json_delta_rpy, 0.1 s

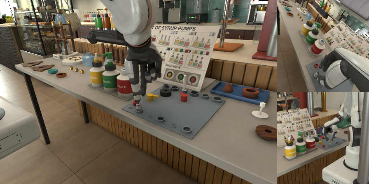R 472 -233 76, -1 0 -100, 89 45 -1, 25, tips 21 43 176, 34 90 178, 9 90 178, -14 57 94, -30 56 85. Base. Camera 19 -576 338, 73 55 -41, 59 -81 -4

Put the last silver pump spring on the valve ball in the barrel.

{"arm": {"position": {"x": 0.0, "y": 0.2, "z": -6.2}, "rotation": {"roll": 0.0, "pitch": -0.3, "yaw": 0.3}}}
